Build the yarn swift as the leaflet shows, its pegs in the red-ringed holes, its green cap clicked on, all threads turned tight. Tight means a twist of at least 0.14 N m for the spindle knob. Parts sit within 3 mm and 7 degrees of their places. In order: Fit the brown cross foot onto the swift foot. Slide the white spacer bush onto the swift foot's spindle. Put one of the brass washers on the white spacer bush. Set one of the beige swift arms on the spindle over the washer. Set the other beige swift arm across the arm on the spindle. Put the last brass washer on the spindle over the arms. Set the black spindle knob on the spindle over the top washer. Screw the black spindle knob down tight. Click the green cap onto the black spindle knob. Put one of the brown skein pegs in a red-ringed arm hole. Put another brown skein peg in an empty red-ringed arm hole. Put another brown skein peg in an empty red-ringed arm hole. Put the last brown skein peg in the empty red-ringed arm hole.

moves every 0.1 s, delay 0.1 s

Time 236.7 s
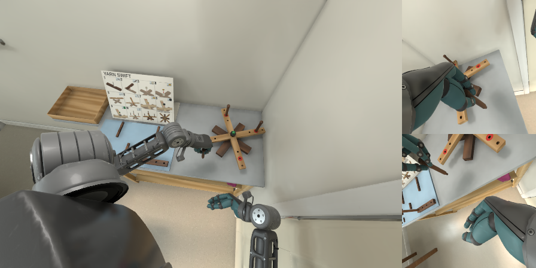C562 R513682260407534488523580555010t515534625i521559625m504559625r488560622e535650161 L511678317502600501403502476005t515463624i524445626m507441625r490458556e409646276 E561562

L555494500501507500500
L555494500501506499500t502487496m499508496r500499500
L554495500500506499500e552511518
L554495499500506499500
L551496500501506499500
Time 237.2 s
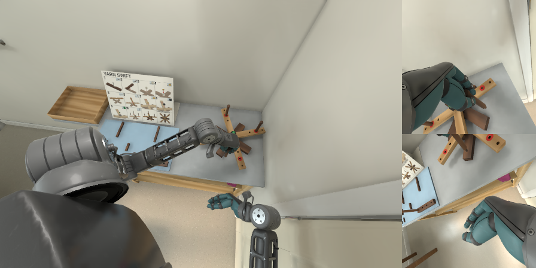C562 R513682260407534488523580555010t515534625i521559625m504559625r488560622e535650161 L540675318502600502401502488005t515464624i524445626m506442625r490457556e436652288 E561562

L540500500501505500500
L528503500500503500500
L515503500
L505501500500501499500
Li497507497
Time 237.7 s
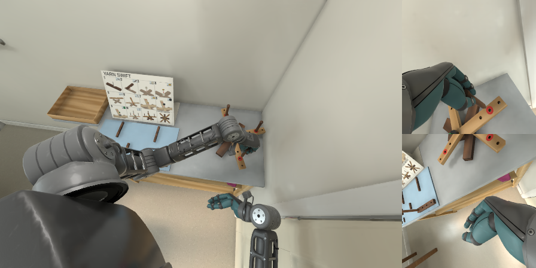C562 R513682260407534488523580555010t515534625i521559625m504559625r488560622e535650161 L556676317502600502400502494005t516464624i524445626m506442625r490457556e448652292 E561562

hold
L499501500
L498506500499499500500
L496511500498500501500t501491498i499505498m501506498
L496512500498500501500
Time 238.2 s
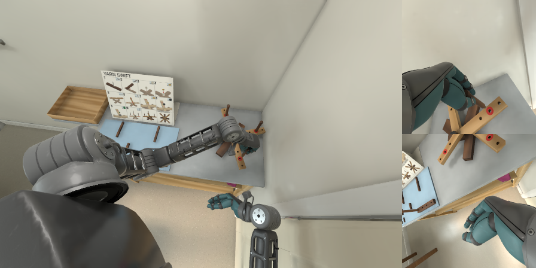C562 R513682260407534488523580555010t515534625i521559625m504559625r488560622e535650161 L556677317503600501400503494006t515464624i523445625m506442625r490457556e447652291 E561562

L496511500498500501500t501491497m500505498
L498510500
L501509501
L502507501
L502505501
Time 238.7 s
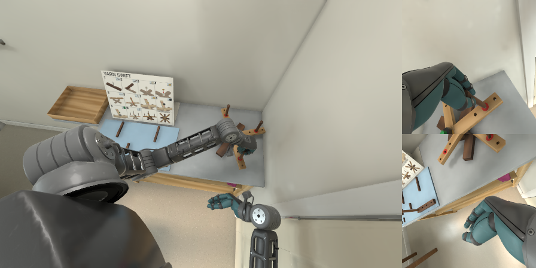C562 R513682260407534488523580555010t515534625i521559625m504559625r488560622e535650161 L555683318502600499400501494006t516465624i523445625m506442625r490457556e447652291 E561562

L501506499502500500500
L501507496503500500500
L500508494504500501500
L500507495504500501500
L501506497
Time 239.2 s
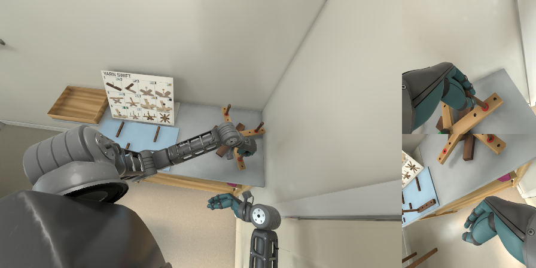C562 R513682260407534488523580555010t515534625i521559625m504559625r488560622e535650161 L555686316501600504400501494006t516465624i523445625m506442625r490457556e446653289 E561562

L500507499501500500500t500490497
Lt500488496i499505498m500506497
L499505500t500487496i499505498m500507497
Lt500486496m500508497
hold
